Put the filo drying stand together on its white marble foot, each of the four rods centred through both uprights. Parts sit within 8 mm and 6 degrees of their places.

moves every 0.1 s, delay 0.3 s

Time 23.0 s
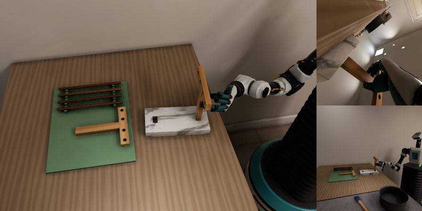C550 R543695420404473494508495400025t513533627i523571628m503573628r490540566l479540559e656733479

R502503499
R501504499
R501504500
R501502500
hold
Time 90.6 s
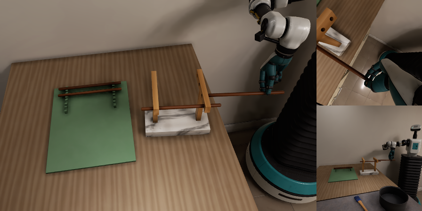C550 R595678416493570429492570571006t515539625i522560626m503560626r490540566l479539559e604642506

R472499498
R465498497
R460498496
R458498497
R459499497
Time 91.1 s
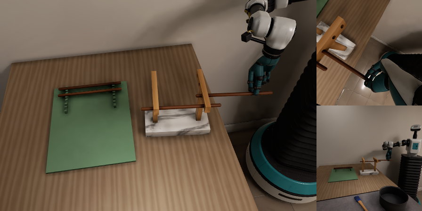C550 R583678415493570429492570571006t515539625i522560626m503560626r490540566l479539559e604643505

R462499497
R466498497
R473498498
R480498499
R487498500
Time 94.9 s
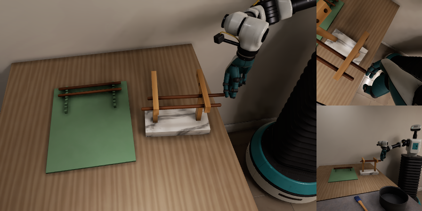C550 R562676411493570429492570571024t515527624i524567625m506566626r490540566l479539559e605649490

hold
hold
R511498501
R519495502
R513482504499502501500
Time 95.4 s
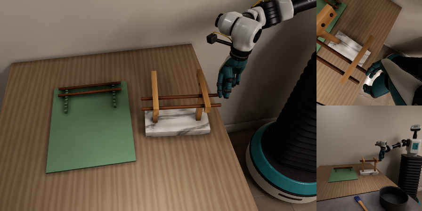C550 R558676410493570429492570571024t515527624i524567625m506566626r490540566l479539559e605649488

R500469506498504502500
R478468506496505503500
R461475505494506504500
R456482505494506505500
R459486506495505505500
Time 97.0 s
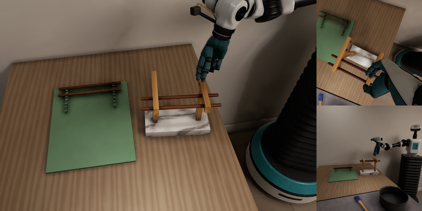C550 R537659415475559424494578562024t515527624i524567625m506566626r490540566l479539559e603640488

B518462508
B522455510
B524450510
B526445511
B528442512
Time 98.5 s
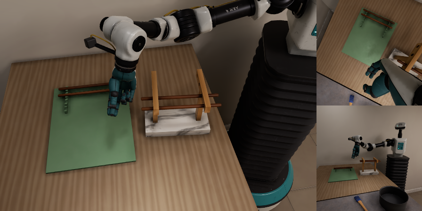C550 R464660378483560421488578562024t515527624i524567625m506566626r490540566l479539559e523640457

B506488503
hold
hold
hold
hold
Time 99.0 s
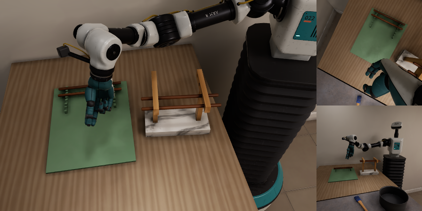C550 R451660370485559421486578561024t515527624i524567625m506566626r490540566l479539559e508640451

hold
hold
hold
hold
hold
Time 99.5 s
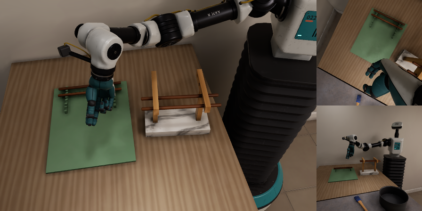C550 R452659370485559421486578561024t515527624i524567625m506566626r490540566l479539559e508640450

hold
R501503512504500500500
R500508525509500499500
R499512539514500499500
R499515548517500499500
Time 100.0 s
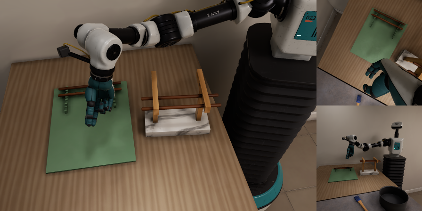C550 R452659370485559421486578561024t515527624i524567625m506566626r490540566l479539559e508640450

R497519554520500499500
R496523556521499499500
R496528554521499499500
R497533551521500499500
R500538548521500498500
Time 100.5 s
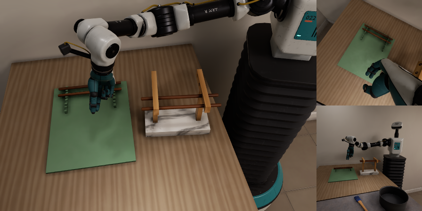C550 R450668391486578439487559579024t515527624i524567625m506566626r490540566l479539559e505637462

R502540545521500497500
R505540545520500497500
R506539547520500497500
R504533550520500499500
R501529553519499500500
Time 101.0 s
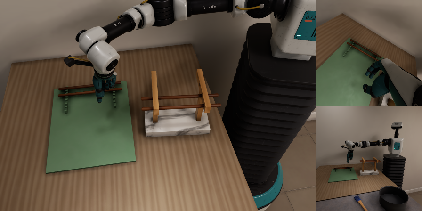C550 R449688419489596473488526596024t515527624i524567625m506566626r490540566l479539559e505633471

R496522552518498501500
R493516546515498502500
R495515531510499502500
R497514517506499502500
R500509506
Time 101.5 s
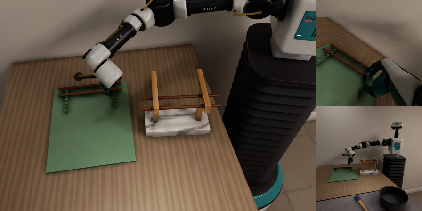C550 R449707447491599508486491599024t515527624i524567625m506566626r490540566l479539559e505634476

hold
hold
hold
hold
hold
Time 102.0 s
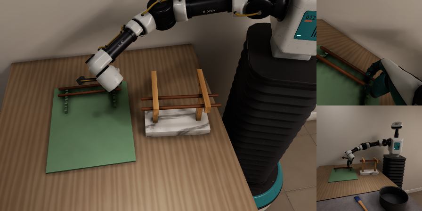C550 R446713457489598518485481597024t515527624i524567625m506566626r490540566l479539559e506639477

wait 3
R502506500
R502515499
R502517500
R502512500
R502506500
hold
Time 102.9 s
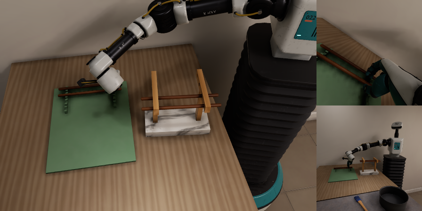C550 R446717456489598517485481597024t515527624i524567625m506566626r490540566l479539559e507643476

hold
hold
Rt501513499i498495500m498492499
hold
Rt502513499i499495500m498492498
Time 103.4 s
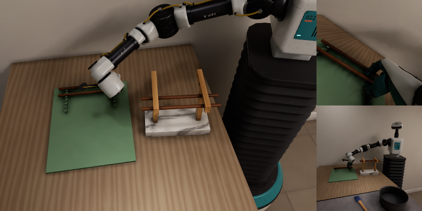C550 R447721456489598518485481597024t515527624i524567625m506566626r490540566l479539559e508647475

Rt501509499i499493499m500491497
Rt502513497i499493499
Rt502518495i499493499m500491497
Rt502522492i500492498m500490496
Rt502522492i500491498
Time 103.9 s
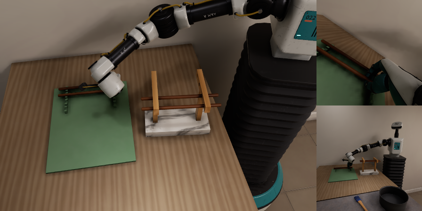C550 R446721456488598518485481597008t516537625i522560625m504559625r490540566l479539559e508647475

Rt501522491
Ri499491497
hold
hold
R502487501
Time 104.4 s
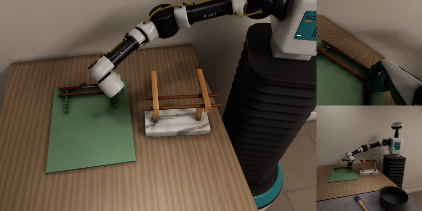C550 R446721456488598518485481597006t515539625i522560627m503560626r490540566l479539559e508647475

R502475498499500499500
R502466484495498498500
R505465468491496495500
R506465457488495493500
R507467451485494492500
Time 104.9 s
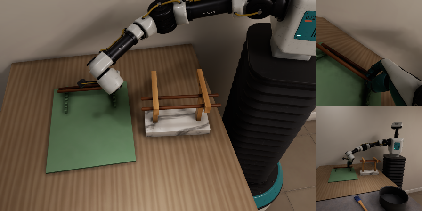C550 R446715455489598516484482597006t515539625i522561626m503560626r490540566l479539559e507643476

R509467450483492492500
R511467450481492492500
R513466452481492493500
R516466453481492494500
R521464455482493496500
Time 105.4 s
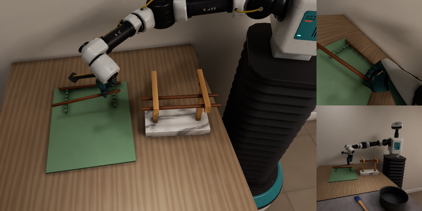C550 R450697429502599490473511596006t516539625i522561626m503560626r490540566l479539559e505635473

R525464457482494497500
R528464460484494498500
R532465462485495498500
R537467463486496499500
R541469465487497501500
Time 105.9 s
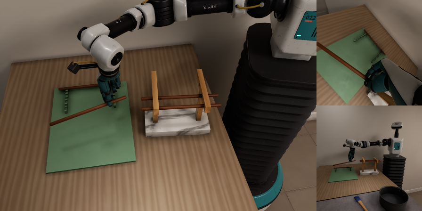C550 R460678404514590458463544582006t516539625i522561626m503559625r490540566l479539559e504633470

R544471467487497502500
R546472467487497503500
R547474468486498504500
R549476469485498504500
R548479473486497503500
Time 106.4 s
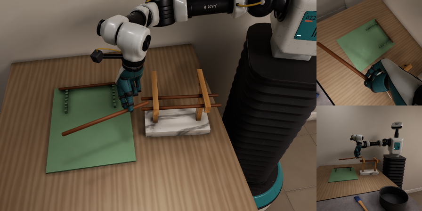C550 R481661384516577439457561566006t516539625i522561626m503559625r490540566l479539559e504632468

R545481476486497503500
R535485482488497502500
R526489488491498501500
R514494494495499501500
hold
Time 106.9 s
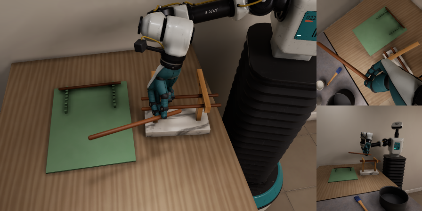C550 R505650368514560422450573547006t516539625i522561626m503559625r490540566l479539559e506639462

hold
hold
R502498500
hold
B499502499
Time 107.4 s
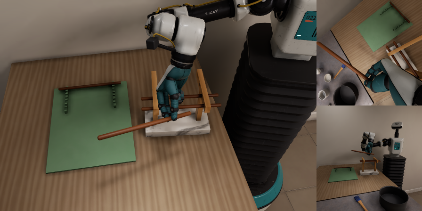C550 R510648366515556418448575542006t516539625i522561626m503559625r490540566l479539559e506641461

B496507495
B491514490
B486521485
B482528480
B479535476
B476540472
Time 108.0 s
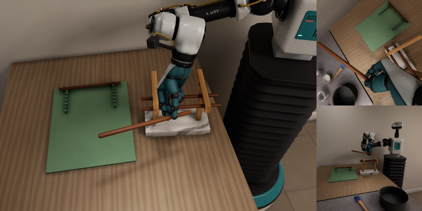C550 R511649369514556418449575543006t516539625i522561626m503559625r490540566l479539559e510641464

B473543470
B472546468
B471549466
B471549465
B471548466
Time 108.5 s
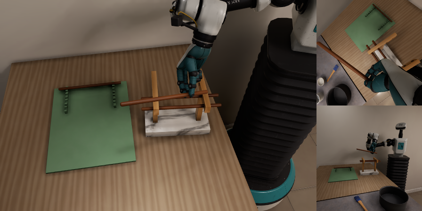C550 R525648390506556417453575547006t516539625i522561626m503559625r490540566l479539559e531641484

B472546467
B474543470
B476539473
B479533477
B483527481
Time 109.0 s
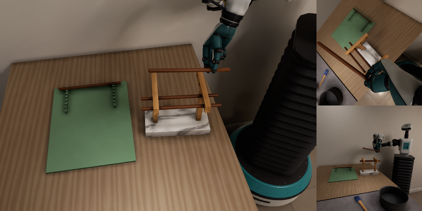C550 R543648413496555417459575552006t516539625i522561626m503559625r490540566l479539559e564641507

B487521485
B491514490
hold
hold
hold
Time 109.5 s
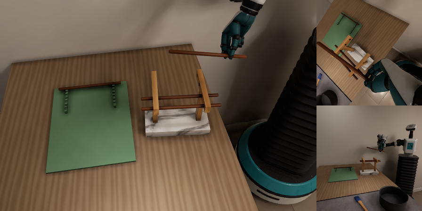C550 R560647430488555418464575556006t516539625i522561626m503559625r490540566l479539559e587640521

hold
hold
hold
hold
hold
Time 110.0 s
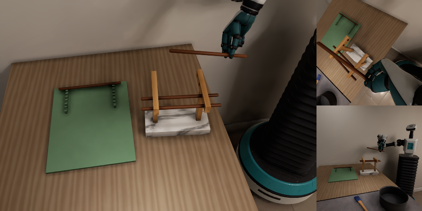C550 R560648431487556418465575556006t516539625i522561626m503559625r490540566l479539559e589640522

hold
R512500497500500498500
R527501495499501496500
R541502492498501494500
R551506491497500493500
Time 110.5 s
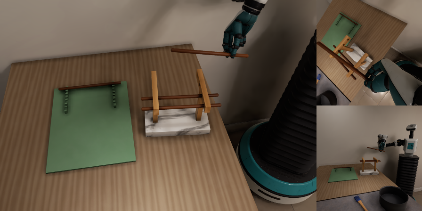C550 R561648431487556418465575556006t516539625i522561626m503559625r490540566l479539559e589641522

R554517495499499494500
R552529501502498495500
R547538505504499494500
R540544507504502493500
R528545505503506491500
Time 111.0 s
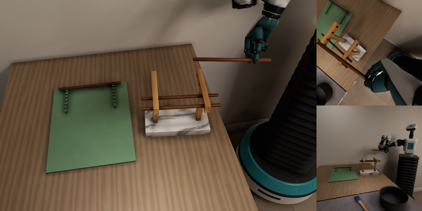C550 R580651428491554416472580554006t516539625i522561626m503559625r490540566l479539559e589647518

R514540501501509491500
R499525498500507493500
R487509497500503497500
R489501498
R497499499500500500500
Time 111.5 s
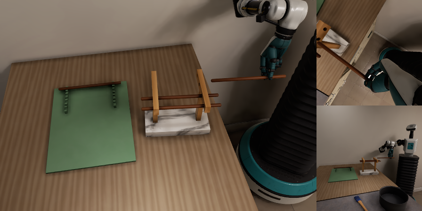C550 R600675430494558419488580559006t516539625i522561626m503559625r490540566l479539559e595658522

hold
hold
hold
hold
R501499498
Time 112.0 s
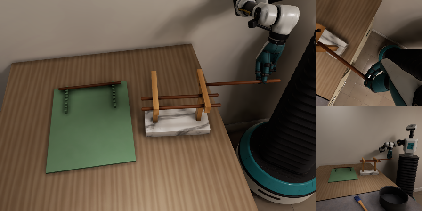C550 R596678430493558419492581559006t516539625i522561626m503559625r490540566l479539559e595656524

hold
hold
hold
R501499499500499502500
R500499499500498503500
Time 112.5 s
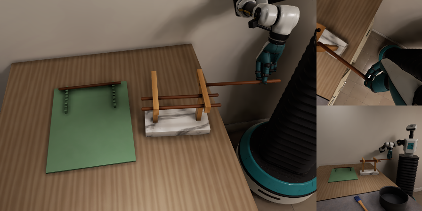C550 R596678430493558419492581559006t516539625i522561626m503559625r490540566l479539559e595657523

R500499499501498504500
R500499499501499504500
R498499498
R494499498500499501500
R489499498
R484499499
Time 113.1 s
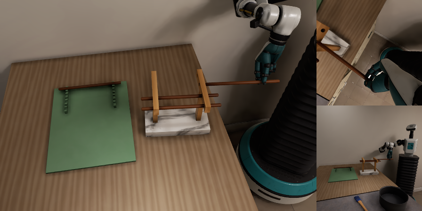C550 R596678430492559419486580559006t516539625i522561626m503559625r490540566l479539559e595657523

R478498498
R471498497
R464498496
R459499496
R458499496
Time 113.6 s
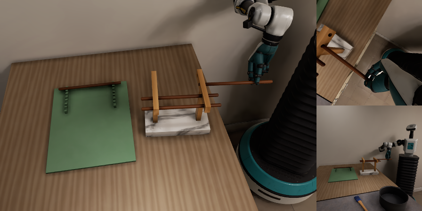C550 R588679429493559419485579559006t516539625i522561626m503559625r490540566l479539559e594654525

R459498497
R464498497
R468498497
R477499498
R484498499
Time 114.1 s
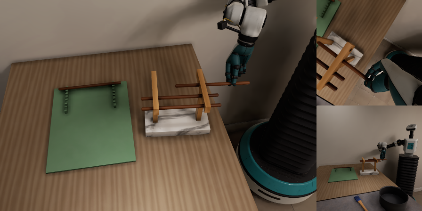C550 R566679428493559419485580559006t516539625i522561626m503559625r490540566l479539559e593653523

R492498499
hold
hold
hold
hold
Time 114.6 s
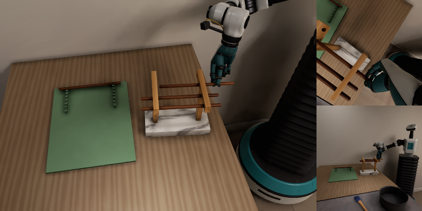C550 R554679427493558419485579559006t516539625i522561626m503559625r490540566l479539559e592655518

hold
R501498501
hold
hold
hold
R500498499
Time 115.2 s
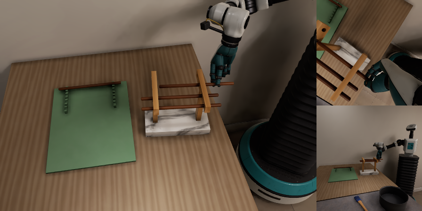C550 R554679427492558419485579559006t516539625i522561626m503559625r490540566l479539559e592654518

R499498499
R496498499
R493498499
R491498499
R490498499
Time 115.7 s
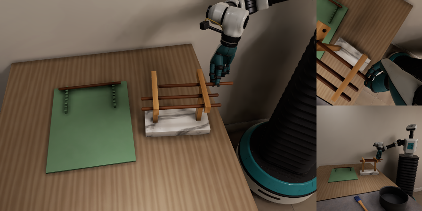C550 R553679427492558419485579559006t516539625i522561626m503559625r490540566l479539559e592654518

R494498499
hold
R501499500
hold
Rt498503499i500492498m501492497
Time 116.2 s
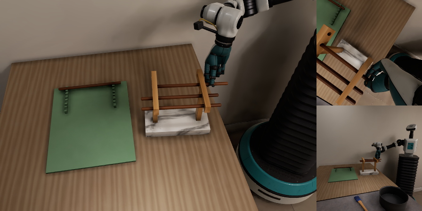C550 R548678427493558419485579559006t516539625i522561626m503559625r490540566l479539559e592655515

R500501501t499501499i500497499m500497499
R499503501t500499500i500501500m500501500
R501502501t500500499i499505500m499505500
R504500501t500498499i499507500m499507500
R513498500t500490499i501508499m501510500
R524497500i502503499m502504500
R534497501t499494500m503501500
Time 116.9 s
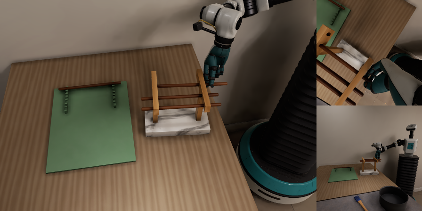C550 R548680427492558419485579559010t516536625i522562626m503560625r490540566l479539559e592655516

R540496501i501498500m503499500
R538496501
R531496500
R519493496
R507490493
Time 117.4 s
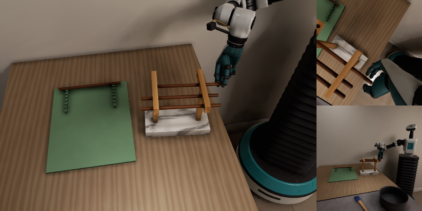C550 R561679428492558419485579559025t515527624i523567625m505566625r490540566l479539559e593654521

R495491493
R485494494
R479497496
R478498498
R481499499
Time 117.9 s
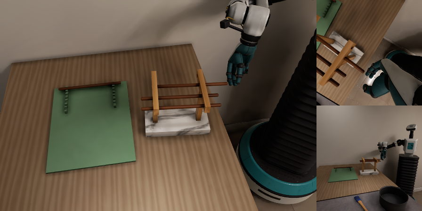C550 R569676426492558419485579559024t515527624i523566625m506566625r490540566l479539559e593655520

R486498499
R493498499
hold
hold
hold
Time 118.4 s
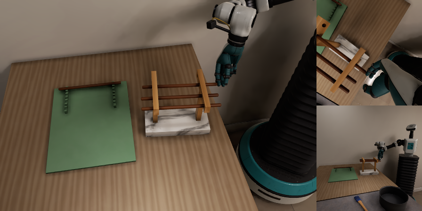C550 R558676425493559419485579559024t515527624i523566625m506566625r490540566l479539559e593656515

R513498503
R521498508503500500500
R511499525511499500500
R492501542519499499500
R476506550521498499500
